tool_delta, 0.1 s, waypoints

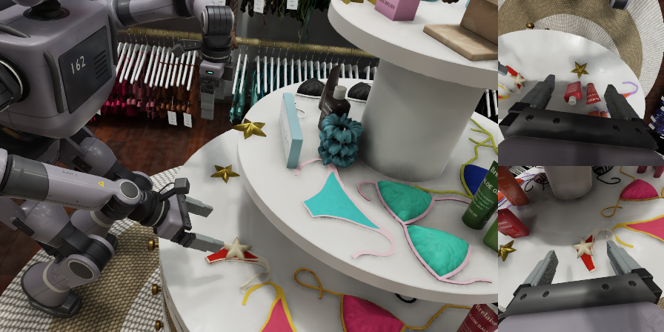R -19 651 589, 80 55 23, 29 -1 -96, 93. L -38 521 886, 0 100 0, 21 0 98, 94. Camera 743, 6 63 78, 100 -10 0

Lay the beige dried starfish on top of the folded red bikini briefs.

done
